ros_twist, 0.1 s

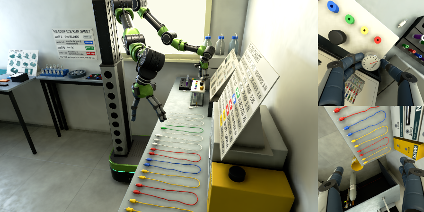R 341 -879 322, 17 -27 -95, 91 -33 26, 126, tips 0 -75 146, 12 74 147, -12 74 147. L 622 41 159, 0 0 -100, -41 91 0, 36, tips 0 28 146, 12 -25 147, -12 -26 147. Base. Camera 499 -1583 757, -13 87 -47, 99 13 -3

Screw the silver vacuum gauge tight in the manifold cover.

right_twist: {linear: {x: 0.000, y: 0.000, z: 0.000}, angular: {x: 0.00, y: 0.00, z: 0.00}}
right_gripper: {position: 0.126}
right_thumb: {thumb_x: 0.000, thumb_y: 0.000, thumb_z: 0.000}
right_index: {index_x: 0.000, index_y: 0.000, index_z: 0.000}
right_middle: {middle_x: 0.000, middle_y: 0.000, middle_z: 0.000}
left_twist: {linear: {x: 0.010, y: -0.006, z: 0.001}, angular: {x: 0.00, y: 0.00, z: -2.07}}
left_gripper: {position: 0.020}
left_thumb: {thumb_x: 0.000, thumb_y: -0.049, thumb_z: -0.019}
left_index: {index_x: 0.000, index_y: 0.039, index_z: -0.026}
left_middle: {middle_x: 0.000, middle_y: 0.036, middle_z: -0.020}
cmd_vel: {linear: {x: 0.000, y: 0.000}, angular: {z: 0.00}}
